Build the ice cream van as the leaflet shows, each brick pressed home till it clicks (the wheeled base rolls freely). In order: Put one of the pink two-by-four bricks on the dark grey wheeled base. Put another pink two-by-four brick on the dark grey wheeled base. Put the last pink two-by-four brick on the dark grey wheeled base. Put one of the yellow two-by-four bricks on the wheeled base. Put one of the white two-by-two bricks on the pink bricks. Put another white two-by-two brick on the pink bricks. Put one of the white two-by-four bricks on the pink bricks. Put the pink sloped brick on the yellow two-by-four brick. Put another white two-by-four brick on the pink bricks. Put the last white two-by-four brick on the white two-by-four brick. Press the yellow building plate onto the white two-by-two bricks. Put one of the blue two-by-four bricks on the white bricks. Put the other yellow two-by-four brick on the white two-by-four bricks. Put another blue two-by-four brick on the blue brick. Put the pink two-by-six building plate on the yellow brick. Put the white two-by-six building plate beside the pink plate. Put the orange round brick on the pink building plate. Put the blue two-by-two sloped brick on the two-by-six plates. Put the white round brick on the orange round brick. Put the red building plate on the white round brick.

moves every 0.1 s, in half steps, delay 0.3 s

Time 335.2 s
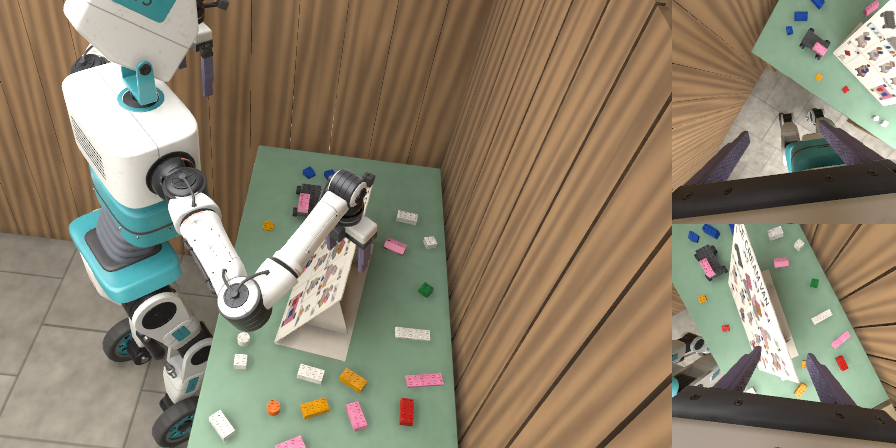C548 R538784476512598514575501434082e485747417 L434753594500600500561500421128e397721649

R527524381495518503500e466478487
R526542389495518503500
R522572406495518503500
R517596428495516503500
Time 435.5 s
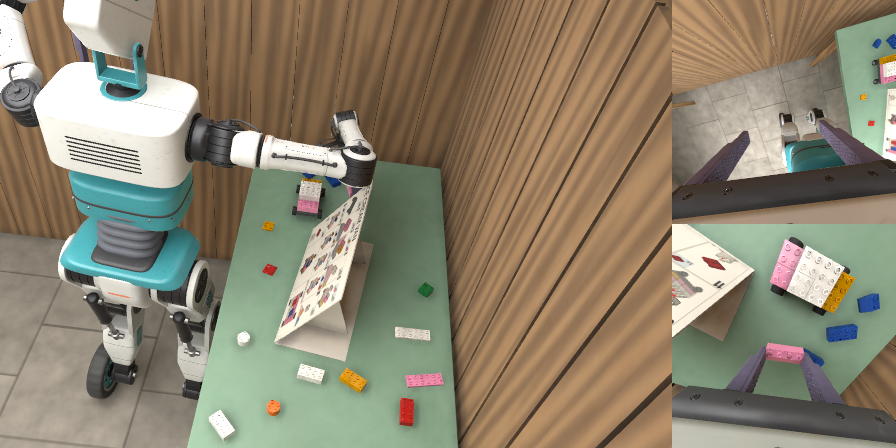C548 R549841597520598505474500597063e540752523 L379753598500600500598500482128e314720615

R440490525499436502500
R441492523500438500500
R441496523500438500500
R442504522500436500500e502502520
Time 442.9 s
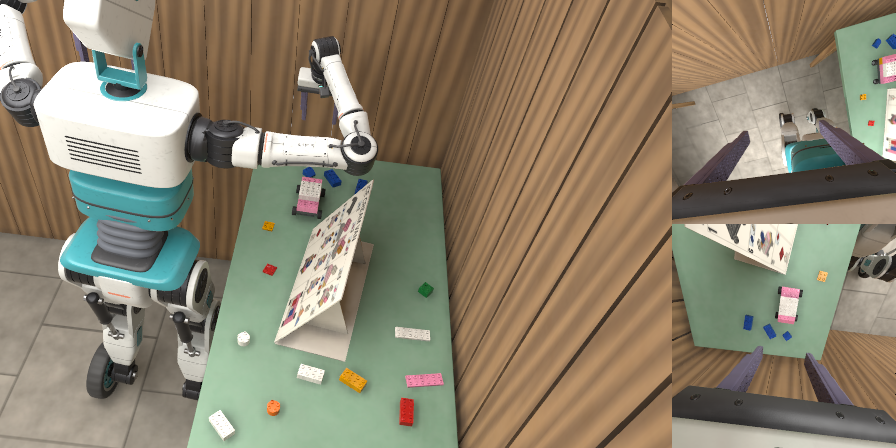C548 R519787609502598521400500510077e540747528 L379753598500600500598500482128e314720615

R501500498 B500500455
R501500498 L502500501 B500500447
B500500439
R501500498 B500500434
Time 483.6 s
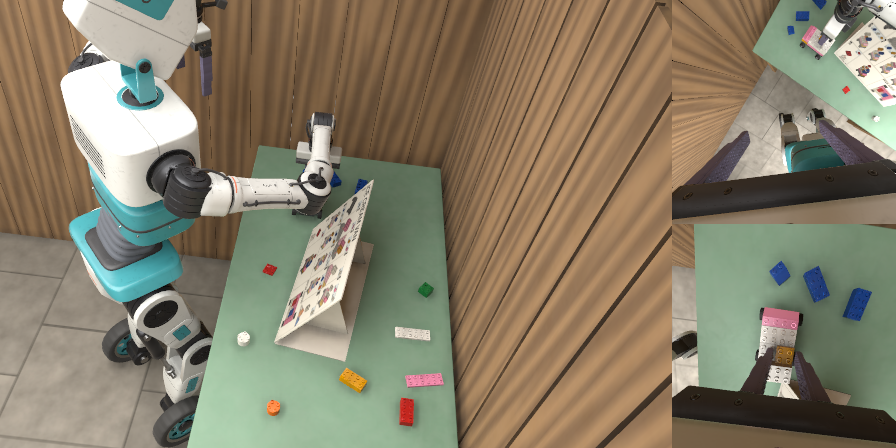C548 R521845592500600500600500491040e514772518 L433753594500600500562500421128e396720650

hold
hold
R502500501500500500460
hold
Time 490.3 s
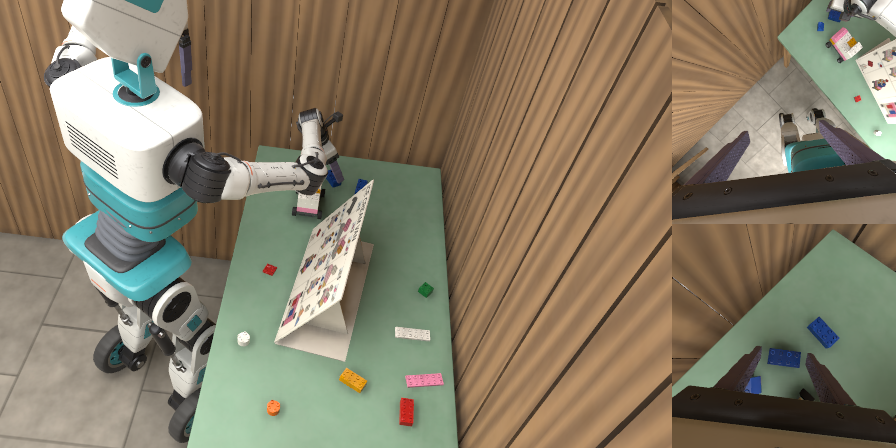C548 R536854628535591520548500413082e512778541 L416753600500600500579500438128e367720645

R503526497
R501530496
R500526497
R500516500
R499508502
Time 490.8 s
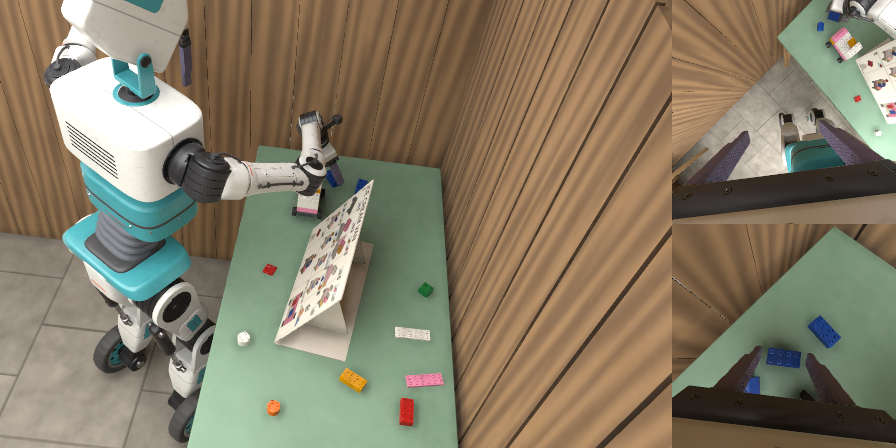C548 R537857627535591520549500413082e511780541 L416753600500600500579500438128e367720645

hold
hold
R500500500500500500460
R501500498500500500460
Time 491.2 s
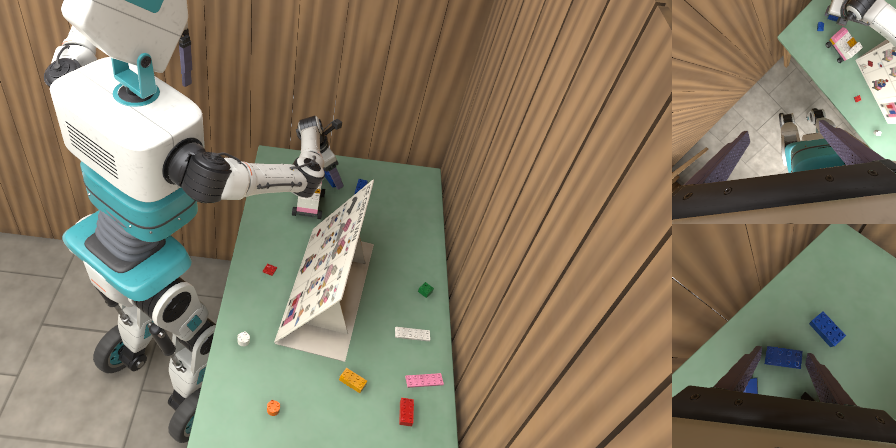C548 R537861627535591520549500413082e510781541 L416753600500600500579500438128e367720645

R500500500500500500460
hold
R500500500500500500460
R502500501500500500490
R502500501500500500490
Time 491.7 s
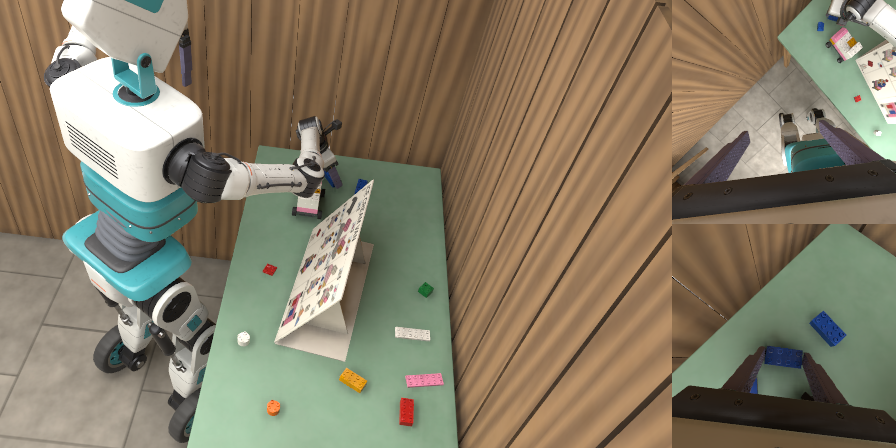C548 R537862627535591520549500413063e510781541 L416753600500600500579500438128e367720645

R500500500500500500490
hold
hold
hold
hold
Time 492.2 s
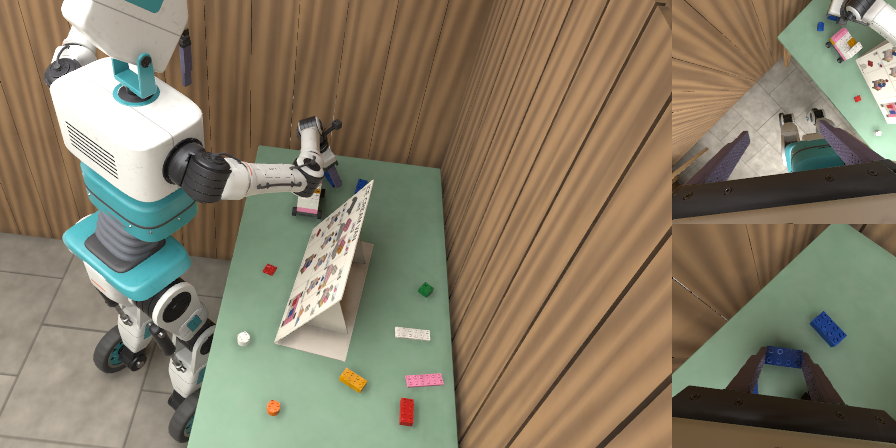C548 R537862627535591520549500413063e510781541 L416753600500600500579500438128e367720645

R500478500
R498456499500496500500
R490436487500476500500
R478428471500456500500
R466432453499442502500
R455440441499436502500
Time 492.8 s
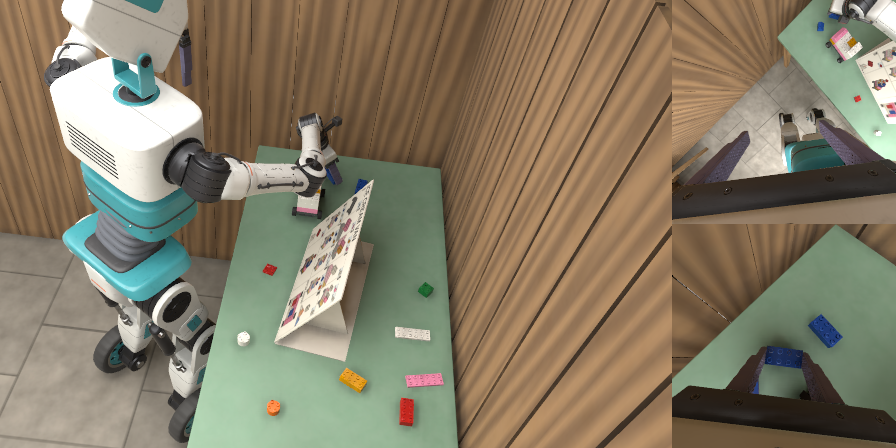C548 R537857627535591521550500413063e512779540 L416753600500600500579500438128e367720645

R451446435499434502500
R449454430497434500500
R450468432499436502500
R457484440497444503500
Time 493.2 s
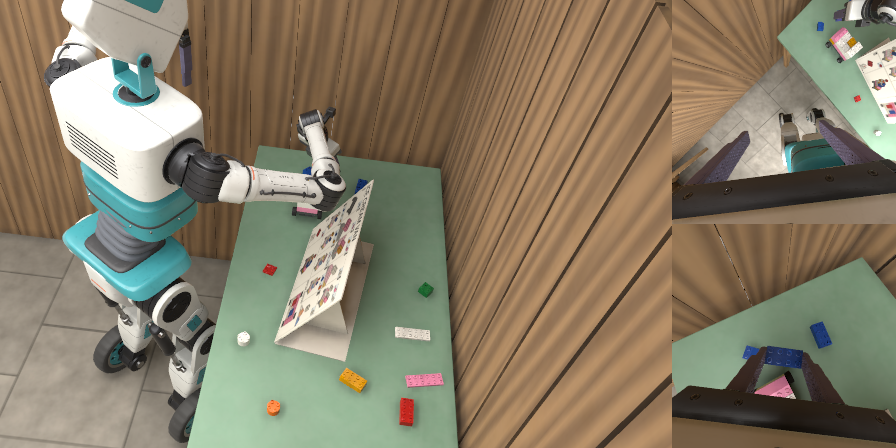C548 R530842618525591533580500440063e524774521 L416753600500600500579500438128e367720645

R473506461497464503500
R487522484499482502500
R495518496500492500500
R500506500
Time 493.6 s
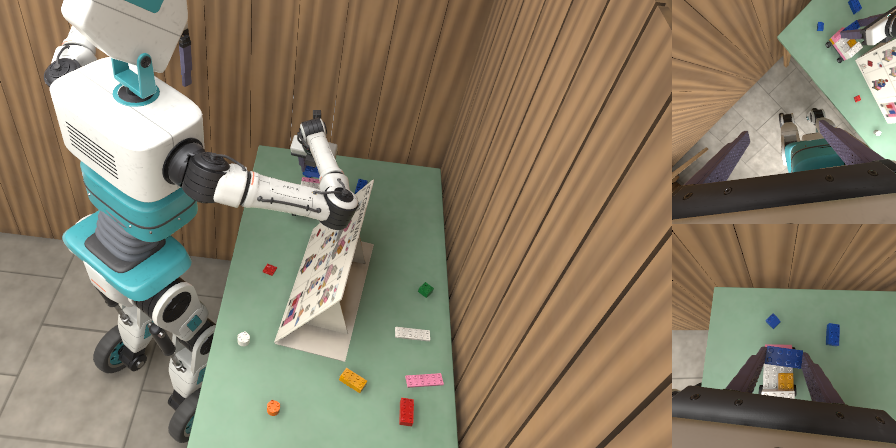C548 R519834603507591540599500483063e530768503 L416753600500600500579500438128e367720645

hold
hold
hold
hold
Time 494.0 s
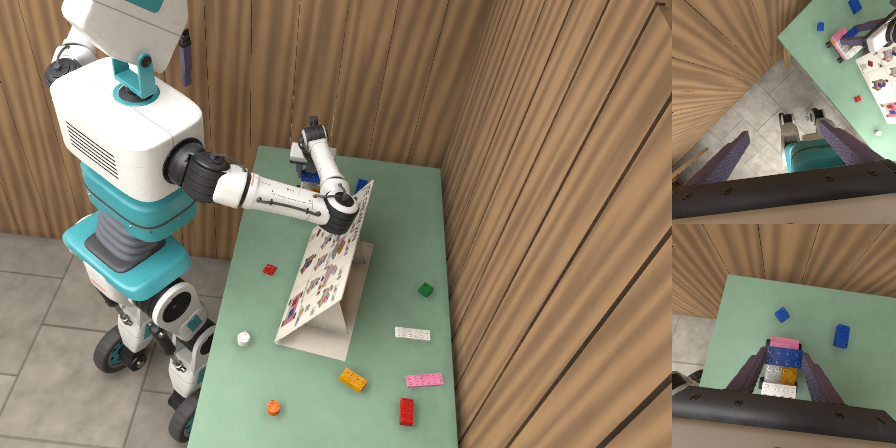C548 R518837601503591541600500491063e530769501 L416753600500600500579500438128e367720645

hold
R500504500499500502500
R500508500499498502500
R500520500
R500530500
R500524500
R500512500
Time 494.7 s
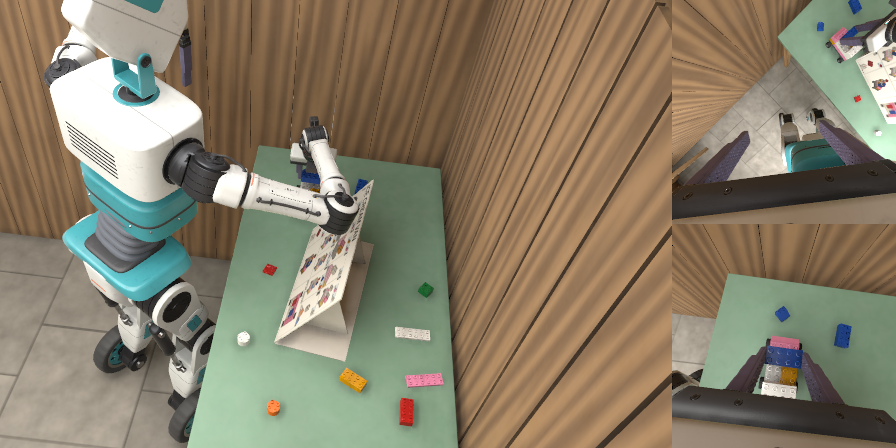C548 R518838601503592540600501492063e530769501 L416753600500600500579500438128e367720645

R501504498
R500502497
R500504497
hold
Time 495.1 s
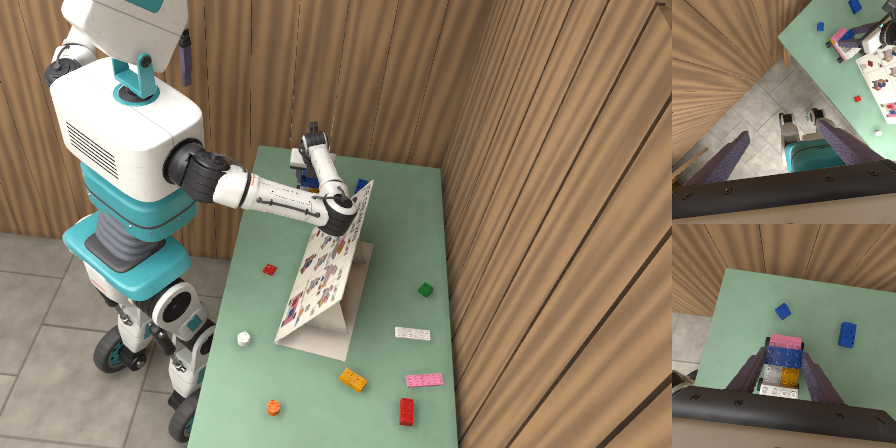C548 R518843601502592540600501492063e529771501 L416753600500600500579500438128e367720645

R500506500
hold
R500506497
hold
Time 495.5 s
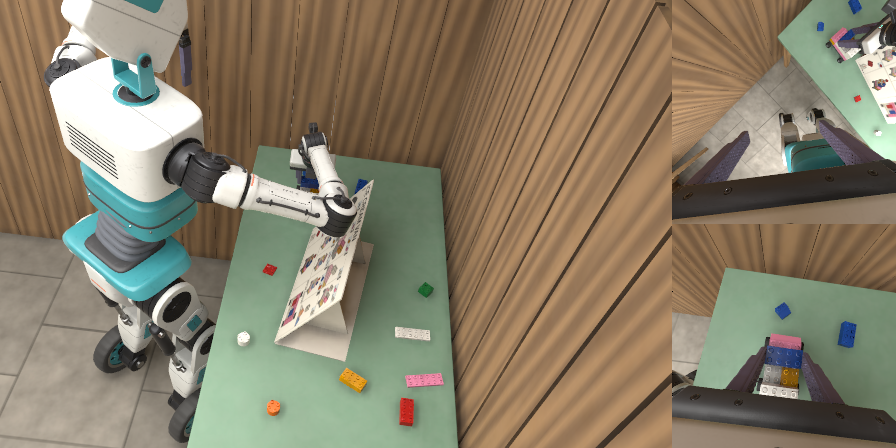C548 R518843601503591540600500492063e529771501 L416753600500600500579500438128e367720645

hold
hold
R501502498
R500498497
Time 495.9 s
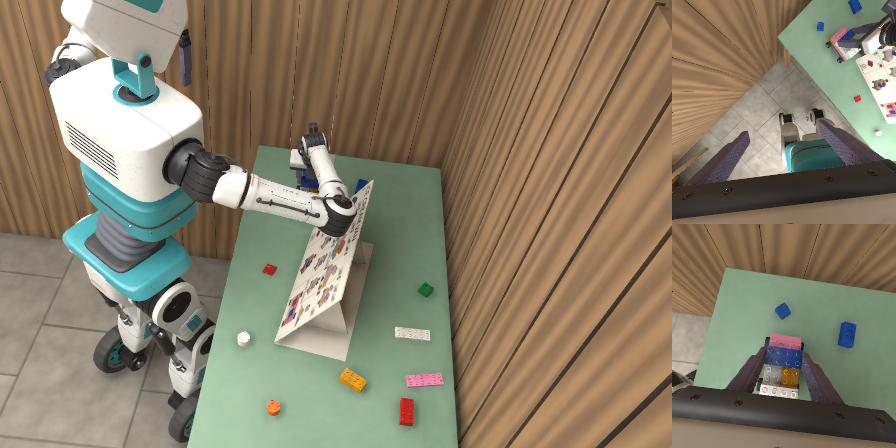C548 R518843601503591540600500492063e529771501 L416753600500600500579500438128e367720645

hold
hold
R500500500
R500504500
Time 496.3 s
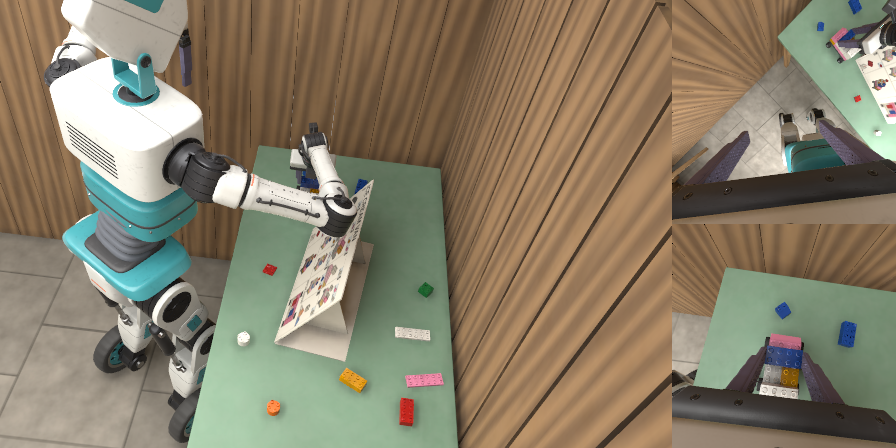C548 R518843601503592540600501492063e529771500 L416753600500600500579500438128e367720645

hold
hold
hold
R500504500
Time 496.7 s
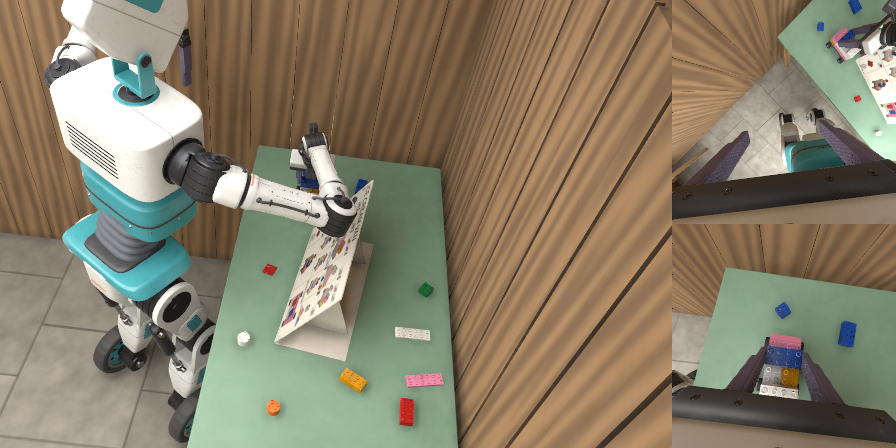C548 R518843601503591540600501492063e529771500 L416753600500600500579500438128e367720645

hold
hold
R501500498
R500498497
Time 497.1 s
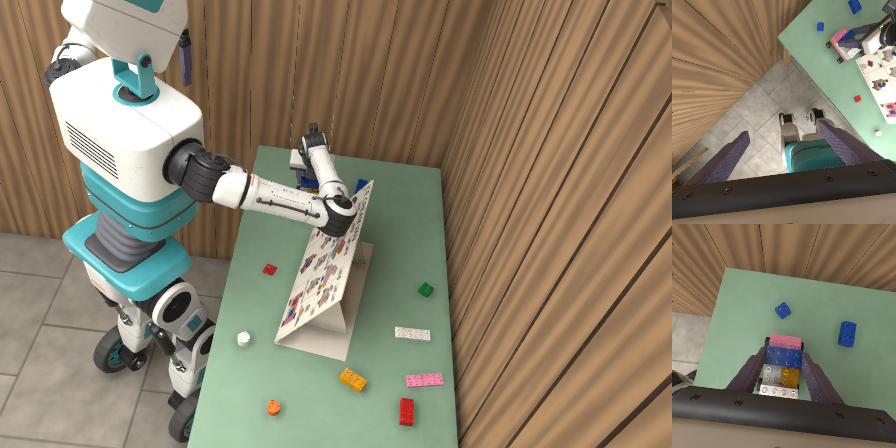C548 R518843601503591540600500492063e529771500 L416753600500600500579500438128e367720645

hold
R500498500
R500500500
R500502500
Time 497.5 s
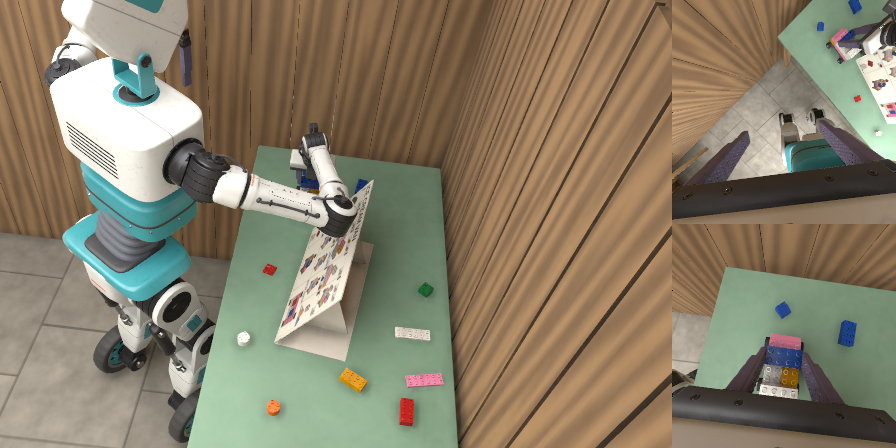C548 R518843600502592540600501492063e529771500 L416753600500600500579500438128e367720645

hold
R500502500
hold
hold
hold
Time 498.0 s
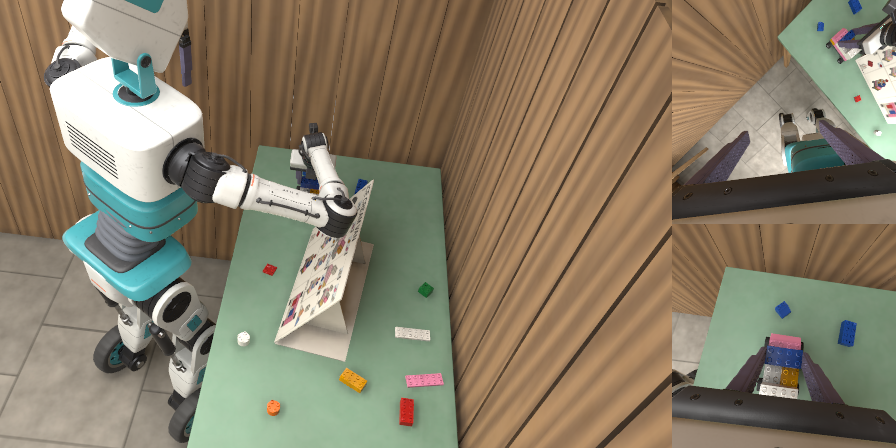C548 R518843600503592540600501492063e529771500 L416753600500600500579500438128e367720645

R500500500
R500498500
R500496500
R498498499
hold
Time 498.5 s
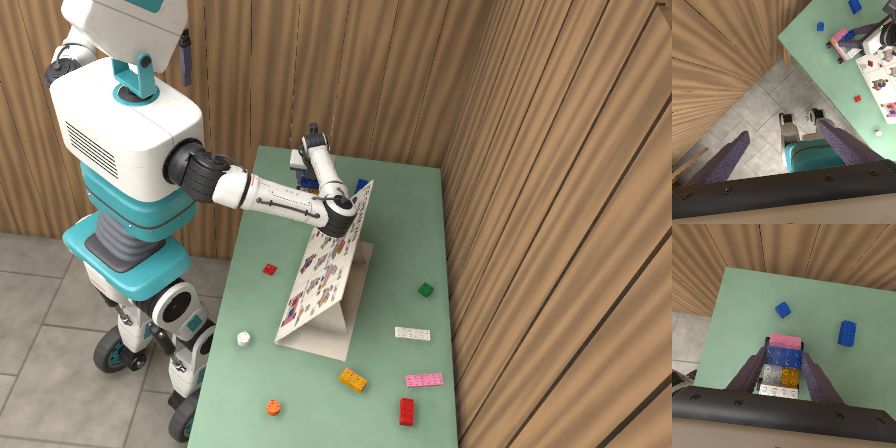C548 R518843600503592540600501492063e529771500 L416753600500600500579500438128e367720645

R500502500
hold
hold
R500500500
